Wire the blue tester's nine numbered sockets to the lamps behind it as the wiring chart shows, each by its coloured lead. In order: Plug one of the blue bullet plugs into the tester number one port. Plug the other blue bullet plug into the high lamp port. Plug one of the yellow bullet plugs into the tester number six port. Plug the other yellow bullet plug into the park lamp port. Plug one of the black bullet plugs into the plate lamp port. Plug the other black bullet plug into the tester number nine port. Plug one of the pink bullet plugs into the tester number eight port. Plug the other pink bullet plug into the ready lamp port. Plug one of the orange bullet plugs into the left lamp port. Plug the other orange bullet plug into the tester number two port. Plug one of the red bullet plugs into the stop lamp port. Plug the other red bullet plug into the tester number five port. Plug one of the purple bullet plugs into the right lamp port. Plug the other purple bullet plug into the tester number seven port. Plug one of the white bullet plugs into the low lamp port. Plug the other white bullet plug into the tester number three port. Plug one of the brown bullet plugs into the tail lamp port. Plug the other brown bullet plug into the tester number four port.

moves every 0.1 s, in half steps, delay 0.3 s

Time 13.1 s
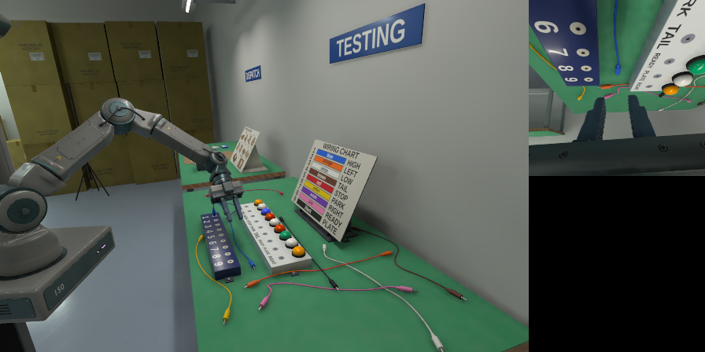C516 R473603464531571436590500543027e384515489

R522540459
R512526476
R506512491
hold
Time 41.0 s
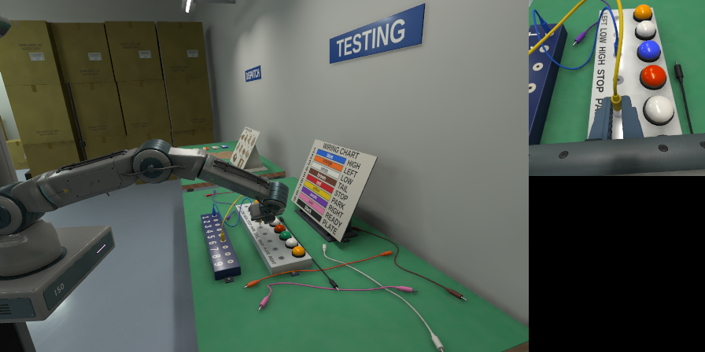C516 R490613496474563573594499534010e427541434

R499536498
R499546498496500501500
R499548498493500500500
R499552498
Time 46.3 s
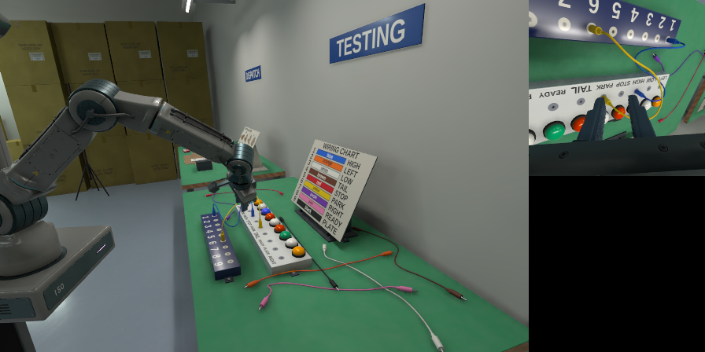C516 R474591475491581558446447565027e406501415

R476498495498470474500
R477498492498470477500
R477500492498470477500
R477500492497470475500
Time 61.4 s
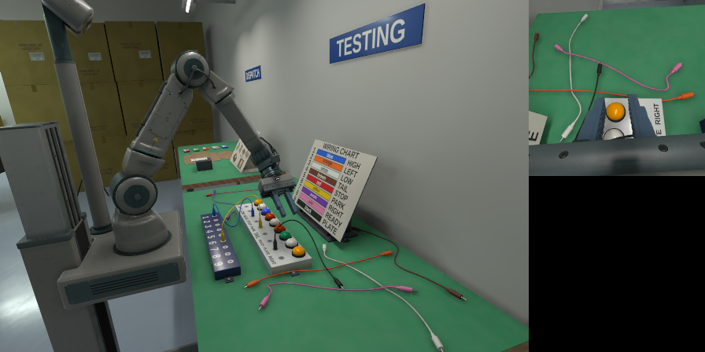C516 R520592446528568432407502463027e450484470

R564564445511510505500
R551572458511508505500
R537572470508508504500
R526560481507506502500
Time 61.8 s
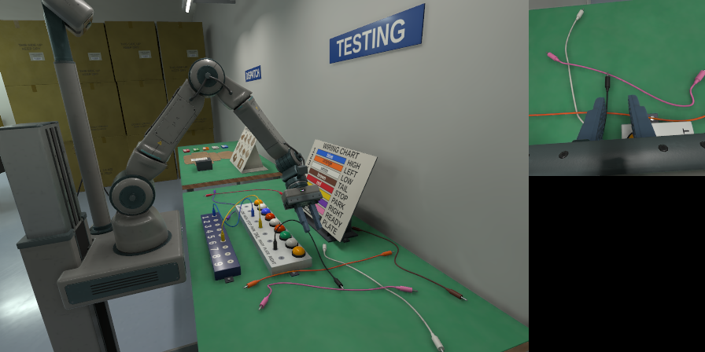C516 R535604433520574436404501471027e464492464

R516546488
R506524495
hold
hold
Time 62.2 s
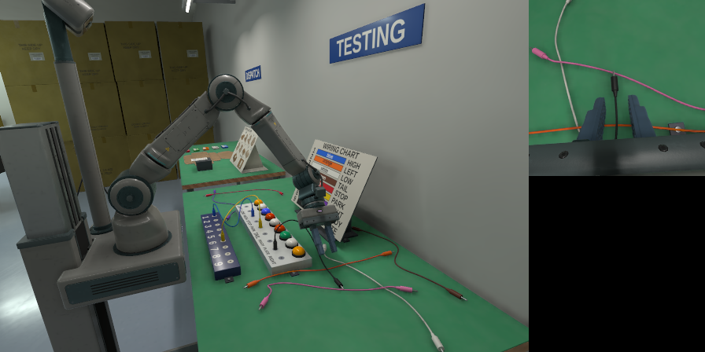C516 R540615430517577438403500474027e474502462

hold
R505508486
R509518471
R512526462
R511530465500498500500
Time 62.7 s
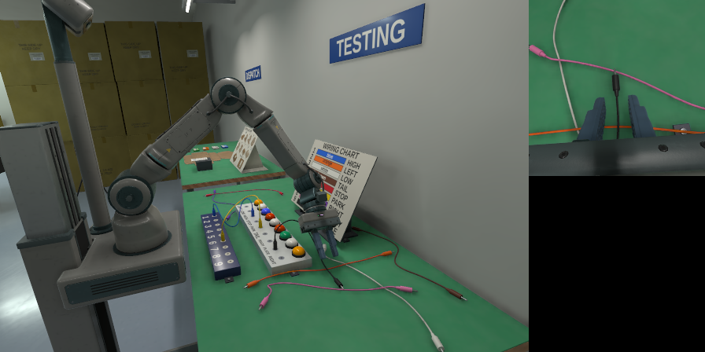C516 R540616430517577438403500474027e475503462

R510530470
R507530472500498500500
R505528479
R505524489
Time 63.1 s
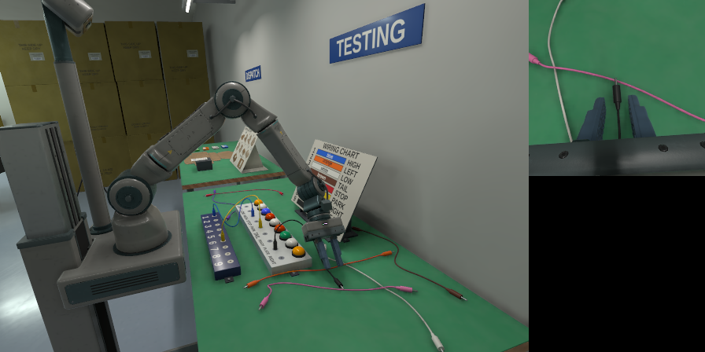C516 R543622422517577438404500473027e479507459

R502518496
R502514499
R500508500
hold
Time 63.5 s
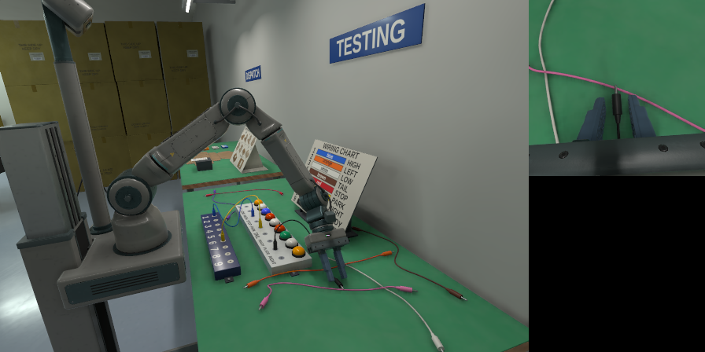C516 R544627419518577439404500473027e482511459

hold
R500500500500500500472
hold
hold
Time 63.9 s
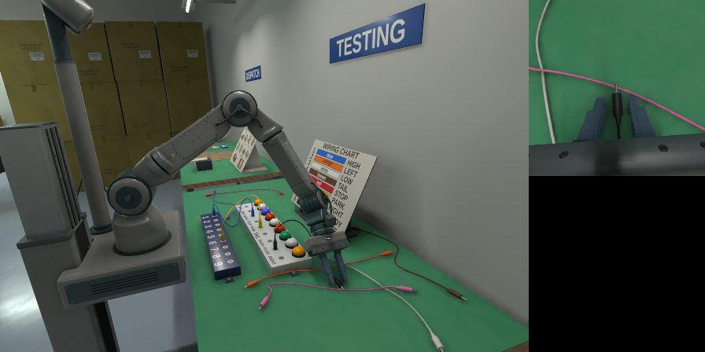C516 R544628418518577439404500473027e482512459

hold
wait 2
R494482502503500500500
R486460505506500501500
R480436507514500502500
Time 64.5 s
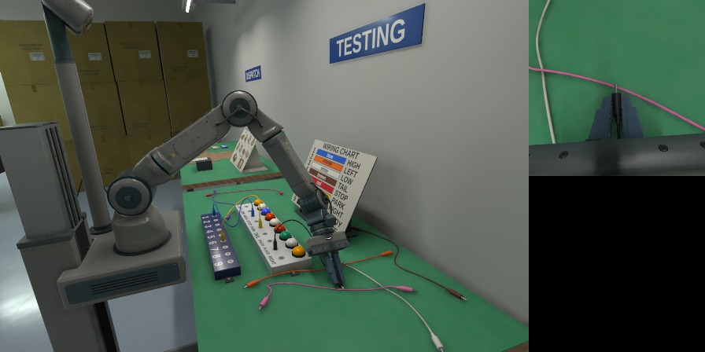C516 R543628418518577439404500473010e482512459

R476422508524502505500
R470414507533502508500
R463412510536502508500
R455416513538502507500
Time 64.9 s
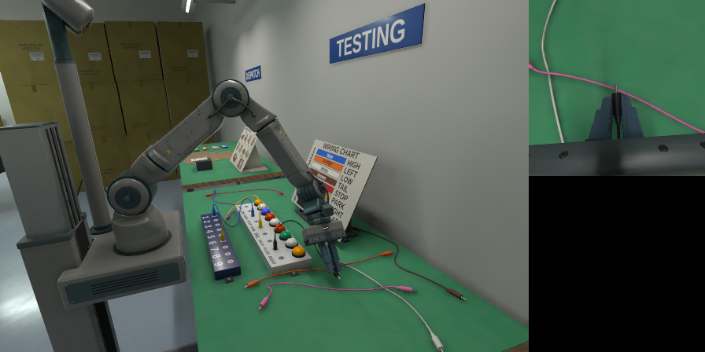C516 R540616420516583446404502473010e474500452

R449424518538502507500
R438434521537500510500
R431444524537500510500
R425458526539502509500
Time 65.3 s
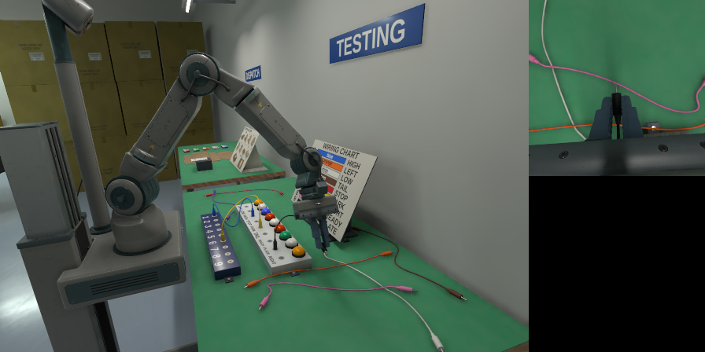C516 R531599423512595470403504475010e458485438

R420470526539502509500
R417482526537502510500
R417488526537502510500
R417492526537502510500
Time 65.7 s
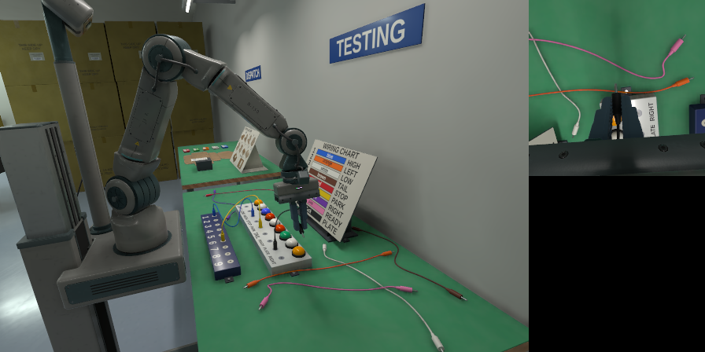C516 R515589428506600496403505476010e442477430

R416494524537502510500
R417496526537500510500
R416500527539500509500
R417506526537502510500
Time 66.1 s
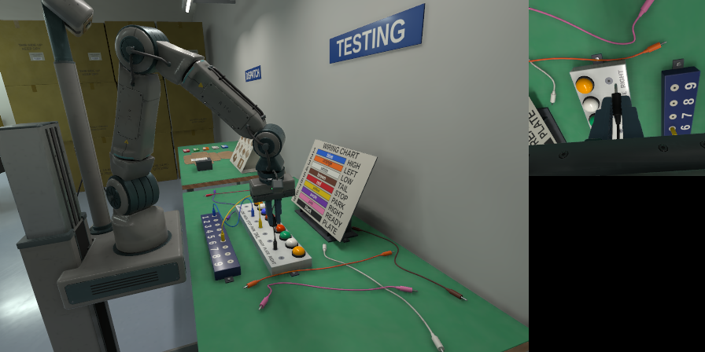C516 R498587433499598522402504479010e431473428

R421514524537502510500
R428530520537500510500
R435546516537500510500
R448558511534500510500
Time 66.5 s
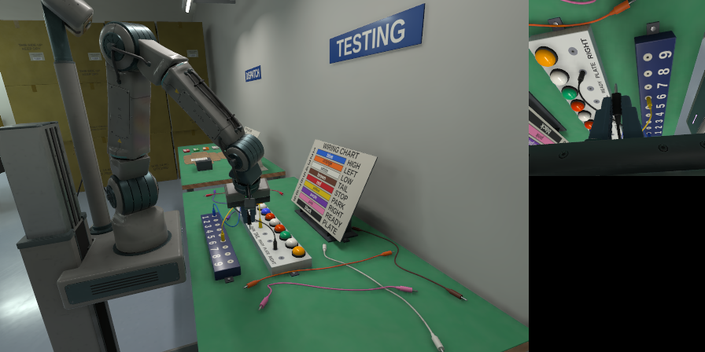C516 R480588439494588547402503481010e426472426

R465566506532502509500
R481564501526502508500
R492558499522500506500
R496546498512500503500
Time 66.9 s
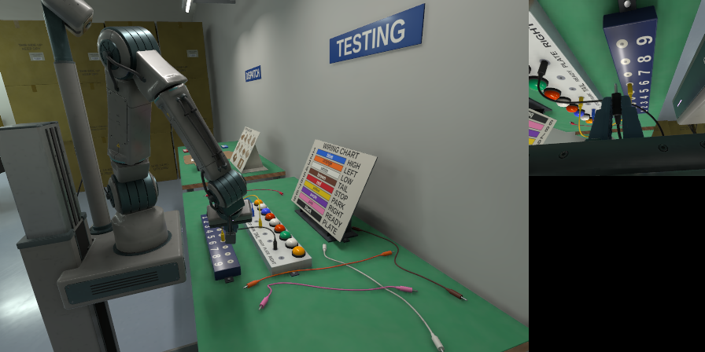C516 R469600441489572568402502482010e434480409

R499534498
R499518498500500500500
R500506500
hold
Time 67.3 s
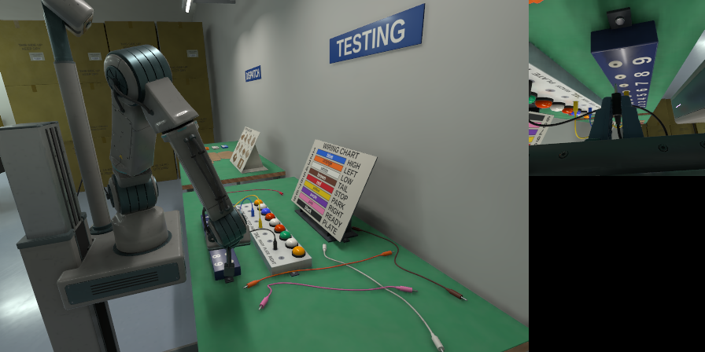C516 R468610441487564576402501482010e442491395

hold
hold
R500508503
R500518503498500501500
